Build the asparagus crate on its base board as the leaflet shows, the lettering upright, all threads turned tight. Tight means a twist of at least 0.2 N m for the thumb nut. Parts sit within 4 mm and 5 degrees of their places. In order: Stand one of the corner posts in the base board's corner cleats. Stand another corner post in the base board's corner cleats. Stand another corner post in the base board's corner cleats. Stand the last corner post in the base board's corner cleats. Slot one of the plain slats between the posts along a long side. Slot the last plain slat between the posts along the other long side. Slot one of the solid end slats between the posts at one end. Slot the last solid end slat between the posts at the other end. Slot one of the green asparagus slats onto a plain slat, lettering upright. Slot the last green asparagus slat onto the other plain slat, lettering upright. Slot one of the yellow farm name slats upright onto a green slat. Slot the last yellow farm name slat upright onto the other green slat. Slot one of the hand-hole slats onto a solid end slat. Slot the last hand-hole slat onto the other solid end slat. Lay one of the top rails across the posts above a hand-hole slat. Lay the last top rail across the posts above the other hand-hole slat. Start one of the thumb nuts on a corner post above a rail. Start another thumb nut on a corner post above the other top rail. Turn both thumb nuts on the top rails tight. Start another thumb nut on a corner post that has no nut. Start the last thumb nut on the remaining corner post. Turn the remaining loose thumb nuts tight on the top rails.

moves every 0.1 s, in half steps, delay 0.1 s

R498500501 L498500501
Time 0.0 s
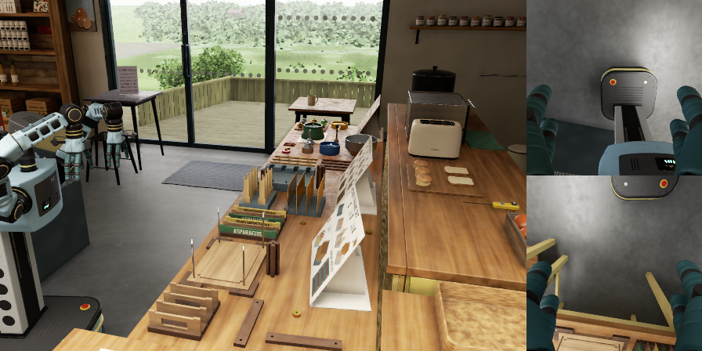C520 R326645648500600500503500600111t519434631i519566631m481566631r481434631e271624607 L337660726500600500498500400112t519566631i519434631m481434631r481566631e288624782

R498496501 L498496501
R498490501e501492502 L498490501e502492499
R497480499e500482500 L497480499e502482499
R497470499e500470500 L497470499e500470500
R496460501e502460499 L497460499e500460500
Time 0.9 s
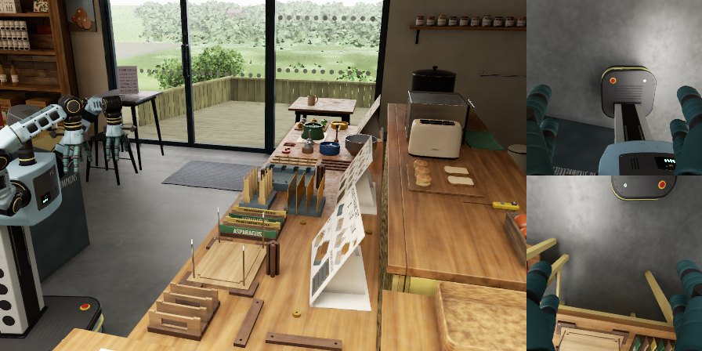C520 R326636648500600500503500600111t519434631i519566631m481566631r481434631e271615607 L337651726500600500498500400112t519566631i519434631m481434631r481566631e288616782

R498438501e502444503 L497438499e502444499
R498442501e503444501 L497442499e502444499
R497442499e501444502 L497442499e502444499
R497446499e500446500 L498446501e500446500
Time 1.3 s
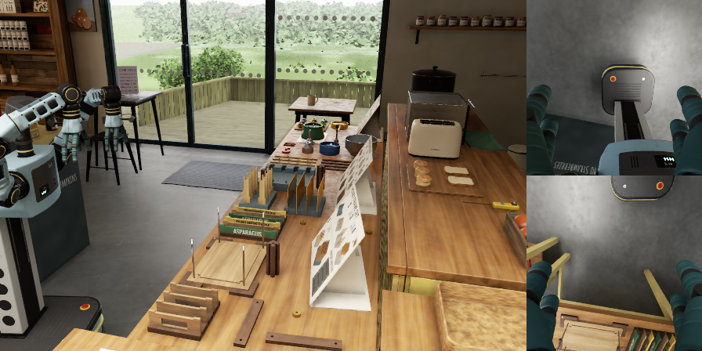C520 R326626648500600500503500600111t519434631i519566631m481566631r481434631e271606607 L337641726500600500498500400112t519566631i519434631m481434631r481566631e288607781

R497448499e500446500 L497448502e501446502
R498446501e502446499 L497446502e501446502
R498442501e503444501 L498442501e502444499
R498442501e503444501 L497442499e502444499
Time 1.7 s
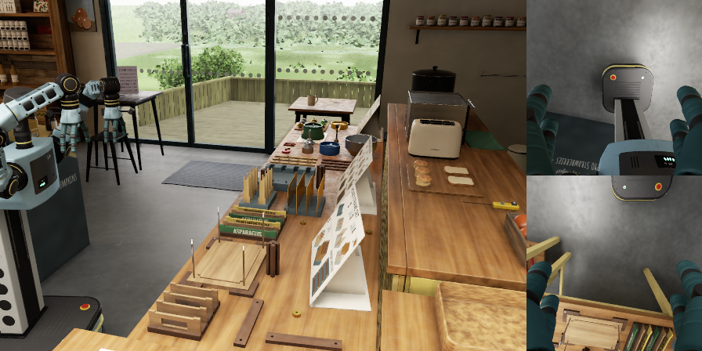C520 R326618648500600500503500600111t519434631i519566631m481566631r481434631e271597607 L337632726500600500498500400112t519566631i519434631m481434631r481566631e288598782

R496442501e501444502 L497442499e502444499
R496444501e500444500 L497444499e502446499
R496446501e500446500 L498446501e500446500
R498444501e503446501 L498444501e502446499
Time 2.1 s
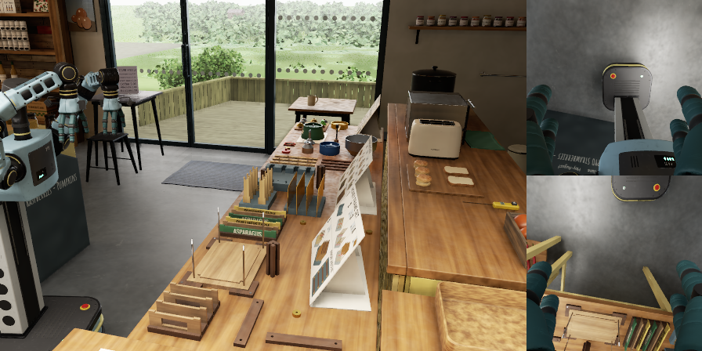C520 R326608648500600500503500600111t519434631i519566631m481566631r481434631e271588607 L337623726500600500498500400112t519566631i519434631m481434631r481566631e288589782

R498446501e503446501 L498446501e500446500
R498444501e503444501 L498444501e502446499
R498444501e501444502 L496444501e502444499
R497442499e501444502 L496442501e502444499
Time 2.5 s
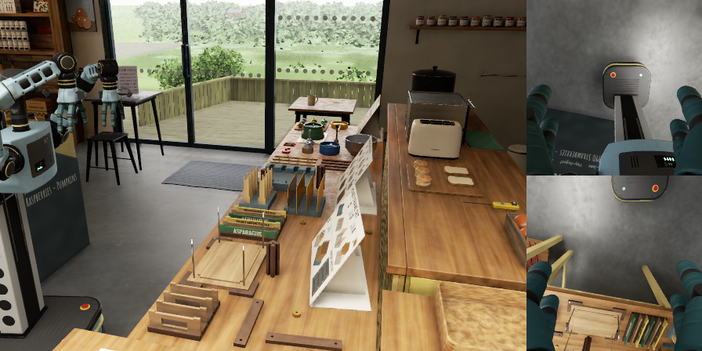C520 R326599648500600500503500600111t519434631i519566631m481566631r481434631e271579607 L337614726500600500498500400112t519566631i519434631m481434631r481566631e288580782

R497444499e501444502 L496444501e502446499
R496446501e502446499 L498446501e502446499
R497446502e502446499 L498446501e502446499
R498446501e502446499 L498446501e502446499
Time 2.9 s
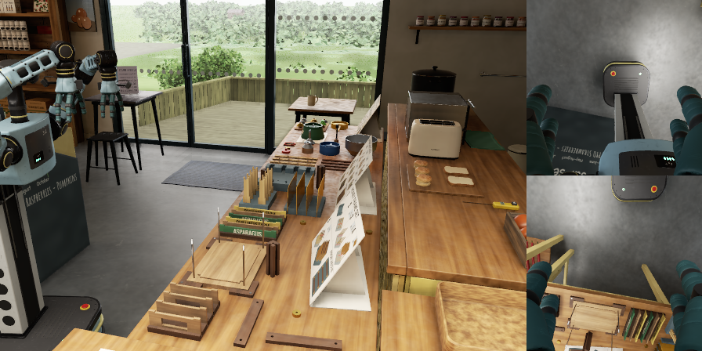C520 R326590648500600500503500600111t519434631i519566631m481566631r481434631e271570607 L337605726500600500498500400112t519566631i519434631m481434631r481566631e288571782

R498446501e503446501 L497446499e502446499
R498446501e501446502 L497446499e502446499
R496446501e500446500 L498446501e502446499
R496450501e501446497 L497450502e501446502
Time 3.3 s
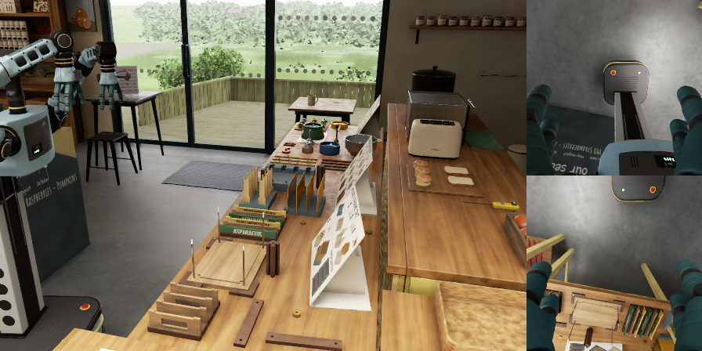C520 R326582648500600500503500600111t519434631i519566631m481566631r481434631e271561607 L337596726500600500498500400112t519566631i519434631m481434631r481566631e288562782

R496458501e501450494 L497458502e501450504
R498468501e502462496 L496470501e502462503
Re502476499 L498482501e501478502
hold
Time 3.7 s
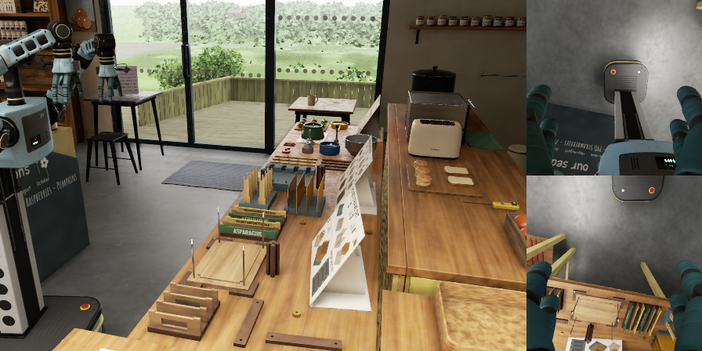C520 R326575648500600500503500600111t519434631i519566631m481566631r481434631e271553607 L337589726500600500498500400112t519566631i519434631m481434631r481566631e288554782

L498496501
hold
hold
hold
B502500499
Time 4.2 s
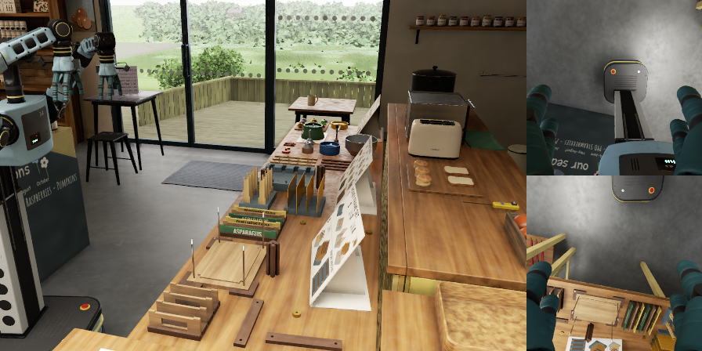C520 R326574648500600500503500600111t519434631i519566631m481566631r481434631e271552606 L337588726500600500498500400112t519566631i519434631m481434631r481566631e288552782

B506501497
B511502494
B515502491
B519502489
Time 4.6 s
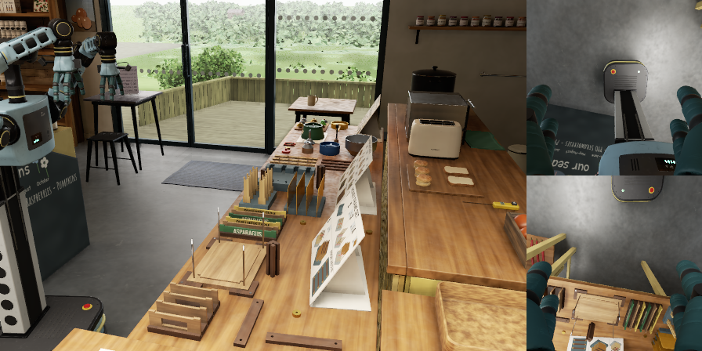C520 R328573647500600500504500600111t519434631i519566631m481566631r481434631e273552607 L340588725500600500496500400112t519566631i519434631m481434631r481566631e291552782

B523503488
B527503486
B530503483
B534504481
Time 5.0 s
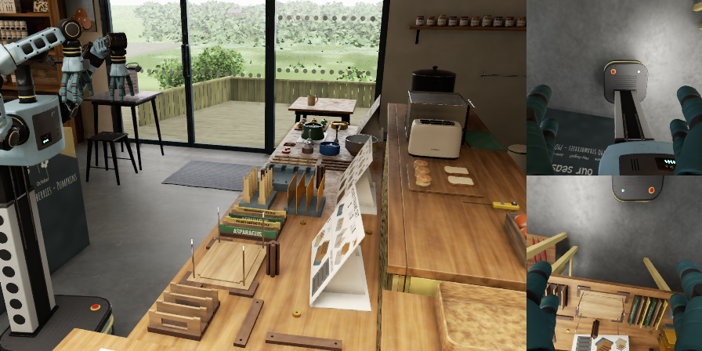C520 R337574644500600500508500600111t519434631i519566631m481566631r481434631e279552606 L352588722500600500492500400112t519566631i519434631m481434631r481566631e304552781

B537505479
B541505477
B544504475
B547505474
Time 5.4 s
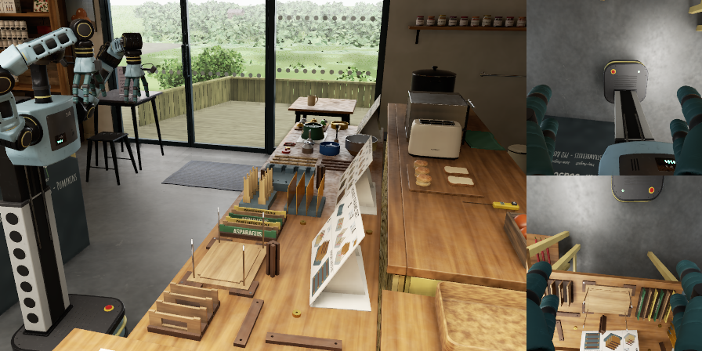C520 R350574640500600500514500599111t519434631i519566631m481566631r481434631e289552605 L370588716500600500486500401112t519566631i519434631m481434631r481566631e325552778

B550505473
B552506471
B554506470
B556506469
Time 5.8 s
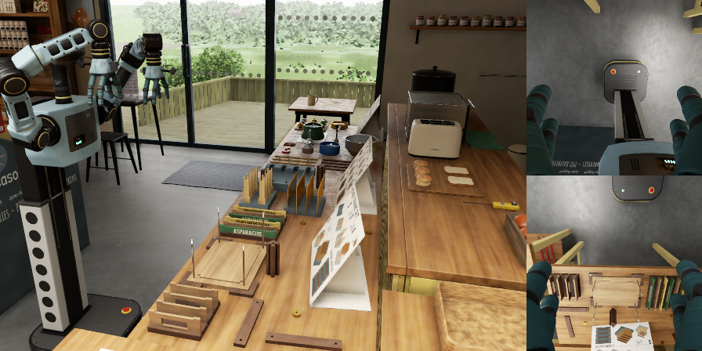C520 R366574632500600500523500597111t519434631i519566631m481566631r481434631e302552602 L392588706500600500478500403112t519566631i519434631m481434631r481566631e352552772

B558505468
B559506467
B561506466
B562506465
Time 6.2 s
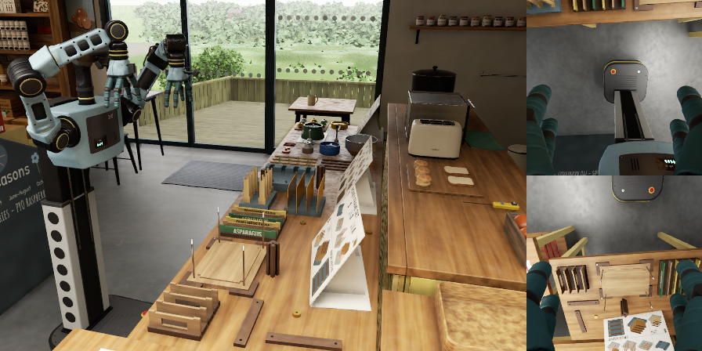C520 R384574621500600500532500595111t519434631i519566631m481566631r481434631e317552598 L417588693500600500468500405112t519566631i519434631m481434631r481566631e383552762

B562506465
B562506466
R496498501 B562506466
B562507466
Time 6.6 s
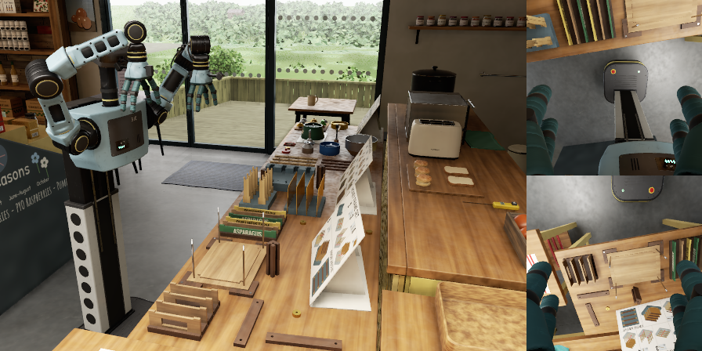C520 R402574608500600500542500591111t519434631i519566631m481566631r481434631e333552592 L442588675500600500459500409112t519566631i519434631m481434631r481566631e415552748

B561507466
B561506466
B560506467
B558506468
